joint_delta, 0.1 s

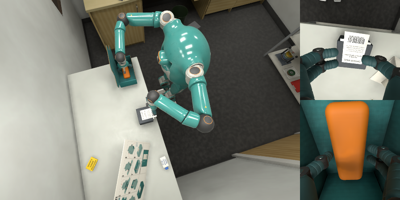R joints 89 49 -77 104 84 -90 78, 443 -135 29, -1 -15 -99, 100 -8 0, 67, tips 0 -43 145, 12 41 147, -12 41 147. L joints 96 96 -72 130 105 -85 -35, 354 300 167, 4 0 -100, 0 100 0, 40, tips 0 29 129, 12 -28 131, -12 -28 131. Torso joints 469. Base. Camera 436 527 1145, -9 -28 -96, -94 34 -1

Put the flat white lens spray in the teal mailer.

R521511518511526476502501t500500500i500501500m500500500 L481531494486493509511516t500509507i500491507m500491507 B500500500
